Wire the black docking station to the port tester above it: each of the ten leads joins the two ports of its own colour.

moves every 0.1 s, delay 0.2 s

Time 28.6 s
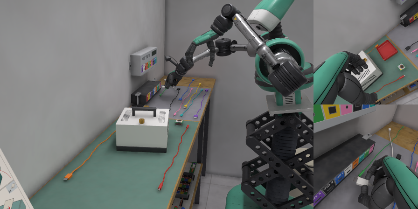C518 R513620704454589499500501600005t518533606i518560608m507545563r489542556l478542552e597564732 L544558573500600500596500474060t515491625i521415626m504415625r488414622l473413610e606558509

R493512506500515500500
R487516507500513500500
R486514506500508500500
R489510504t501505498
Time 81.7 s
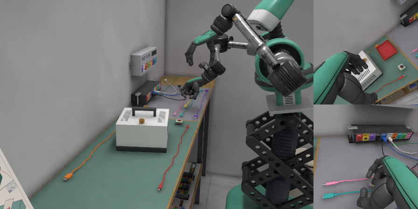C518 R541618645469589467428500569013t517527607i517567608m506543574r490540566l478539560e591556724 L544558573500600500596500474060t515491625i521415626m504415625r488414622l473413610e606558509

R518504474499481500500
R518504474500481500500
R517505474500481500500
R515510476500482500500
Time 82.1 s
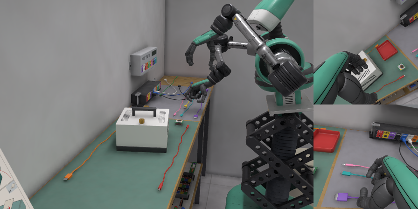C518 R549620634479589460411500546013t517527607i517567608m506543574r490540566l478539560e590556723 L544558573500600500596500473060t515491625i521415626m504415625r488414622l473413610e606558509

R512514479500483500500
R505516487499489500500
R499514496
R498509501500499500500
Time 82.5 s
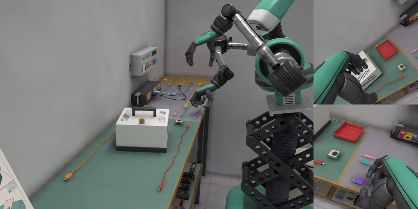C518 R554625625489589456403500525013t517527607i517567608m506543574r490540566l478539560e589558721 L544558573500600500596500473060t515491625i521415626m504415625r488414622l473413610e606558509

hold
hold
hold
R497502500
R493505499
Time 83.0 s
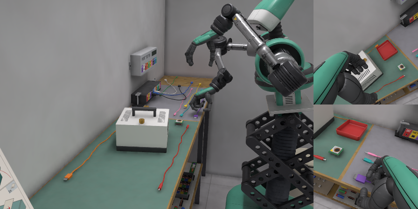C518 R553628625489589456403500524013t517527607i517567608m506543574r490540566l478539560e589559721 L544558573500600500596500473060t515491625i521415626m504415625r488414622l473413610e606558509

R489510498
R487512498500501500500
R490512499
R495511500
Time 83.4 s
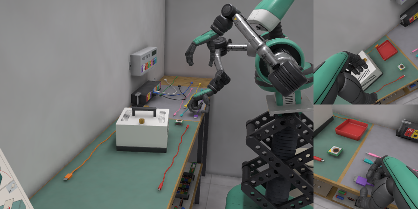C518 R549632624489589456403501525013t517527607i517567608m506543574r490540566l478539560e589561719 L544558573500600500596500474060t515491625i521415626m504415625r488414622l473413610e606558509

R499509500
R500507500
hold
hold
